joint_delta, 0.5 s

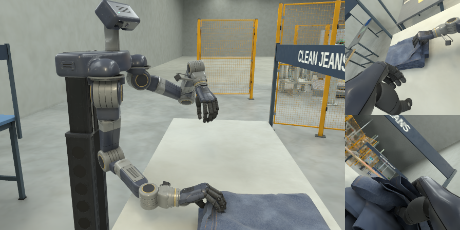R joints 76 -14 -30 92 91 -50 -108, 491 -311 89, 80 0 -61, 60 12 79, 9, tips 17 35 124, 23 60 127, 6 59 127, -13 54 121, -27 51 109. L joints 33 71 -60 111 75 -87 9, 415 33 303, -1 -1 -100, -50 86 0, 37, tips 15 -21 124, 21 -73 126, 4 -73 126, -12 -73 122, -28 -75 109. Torso joints 625. Base. Camera 463 -1156 616, -15 96 -25, 99 15 0

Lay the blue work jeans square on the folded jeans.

R501481501501511507492491t505544475i497472487m499482491r500497499l499500500 L500500500500500500500500t500500500i500500499r500500500l500500500 B500500500
